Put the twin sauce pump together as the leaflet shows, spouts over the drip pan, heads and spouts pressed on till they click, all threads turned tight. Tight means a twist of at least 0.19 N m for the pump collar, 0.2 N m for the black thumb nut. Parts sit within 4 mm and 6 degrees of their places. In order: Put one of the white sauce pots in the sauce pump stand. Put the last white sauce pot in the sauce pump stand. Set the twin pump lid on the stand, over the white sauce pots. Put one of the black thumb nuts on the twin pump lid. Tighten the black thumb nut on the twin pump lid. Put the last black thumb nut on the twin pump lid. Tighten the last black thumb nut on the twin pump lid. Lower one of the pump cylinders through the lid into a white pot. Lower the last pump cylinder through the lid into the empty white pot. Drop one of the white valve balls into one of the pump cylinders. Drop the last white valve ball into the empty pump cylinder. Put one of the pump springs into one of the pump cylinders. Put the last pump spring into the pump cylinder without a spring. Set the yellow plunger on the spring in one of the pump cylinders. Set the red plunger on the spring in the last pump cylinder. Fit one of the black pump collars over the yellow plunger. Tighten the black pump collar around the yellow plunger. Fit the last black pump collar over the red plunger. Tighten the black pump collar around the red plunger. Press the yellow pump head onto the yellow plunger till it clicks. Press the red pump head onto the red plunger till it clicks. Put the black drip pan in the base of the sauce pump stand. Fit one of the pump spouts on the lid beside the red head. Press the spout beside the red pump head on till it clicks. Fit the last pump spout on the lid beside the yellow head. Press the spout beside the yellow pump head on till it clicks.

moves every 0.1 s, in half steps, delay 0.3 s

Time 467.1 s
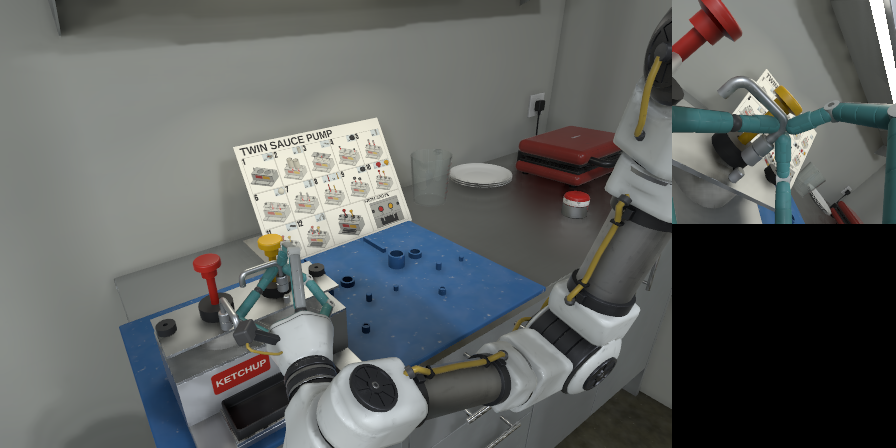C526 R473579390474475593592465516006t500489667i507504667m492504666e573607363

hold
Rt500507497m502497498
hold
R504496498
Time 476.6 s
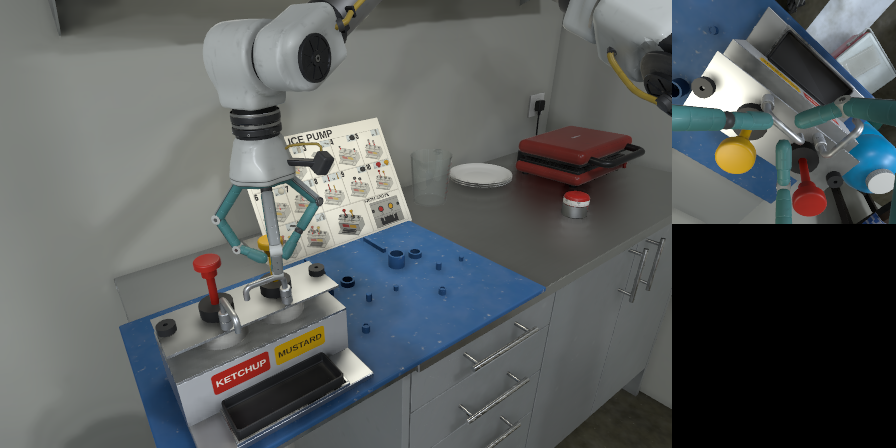C526 R473582379500600500427500432022t500482668i516509668m485508667e543472426

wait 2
R500496500t500495500i504503500m496503501
R499496503t500490500i509505500m491506501
Rt500485509i513507509m487508509
R501498502t500484524i514508524m485508524
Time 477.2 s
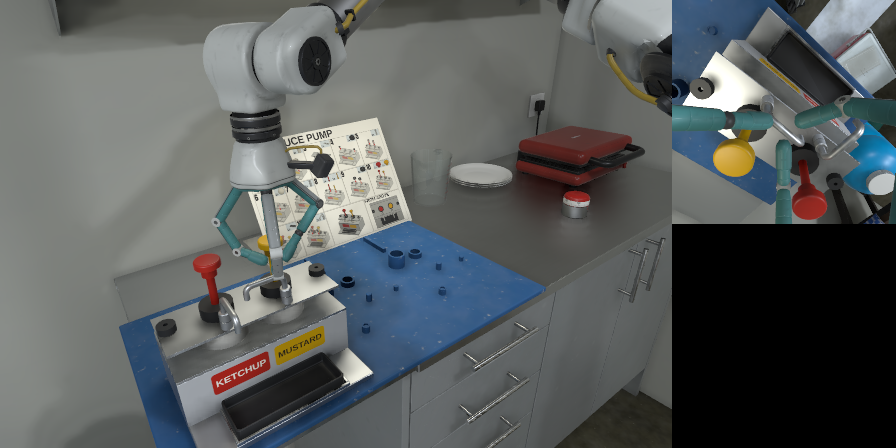C526 R473583379500600500427500432022t500482668i516509668m485508667e543473427

R501498502t500486527i508505526m492505526
Rt500497517
R502500499t500497507i503502508m497502508
R503502496
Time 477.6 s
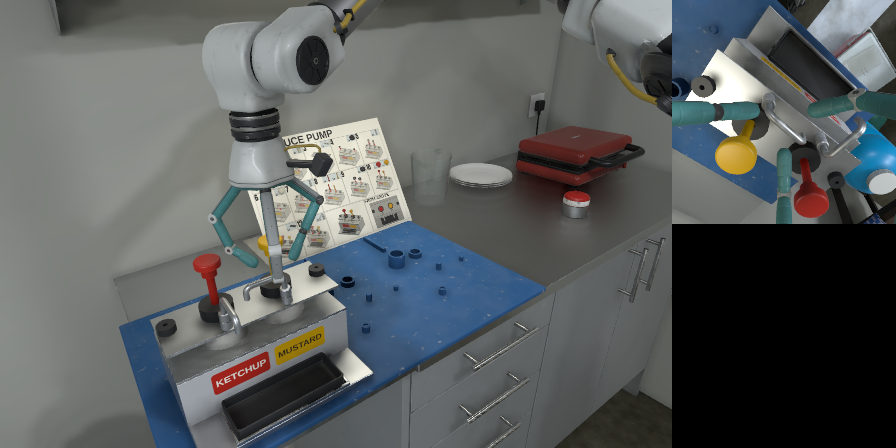C526 R473582379500600500427500432058t500464681i531517681m469518681e543473427

R505502488t500498501
R510502479
R516500470
R521498465
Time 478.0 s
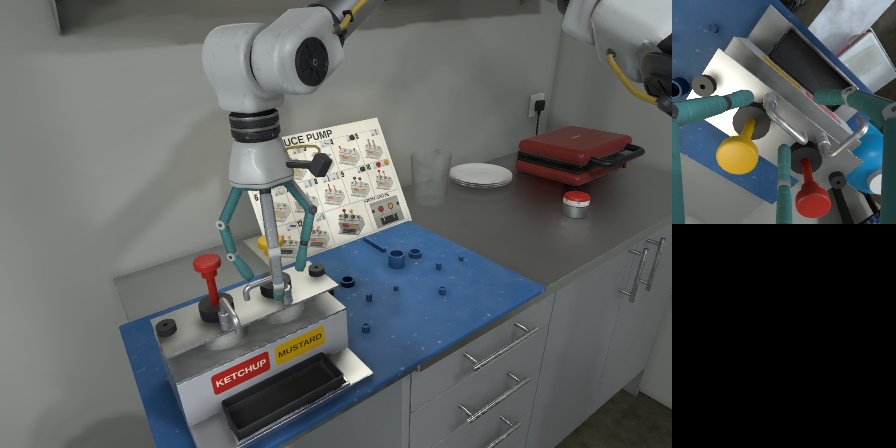C526 R473583380500600500427500432073t500457699i537521699m463522699e543474427

R524496463
R528496466
R534498470
R538498477
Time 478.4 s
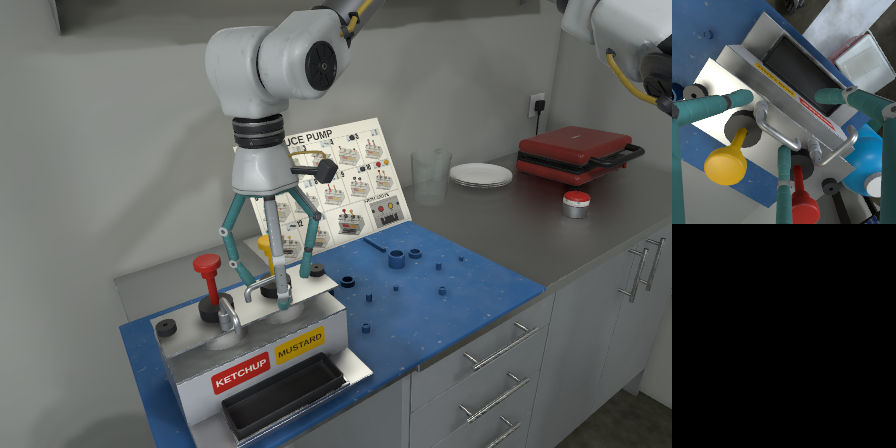C526 R475584375500600500427500432074t500457699i538522699m462522699e542472426

R540498482
R541498488
R542498495
R541498502
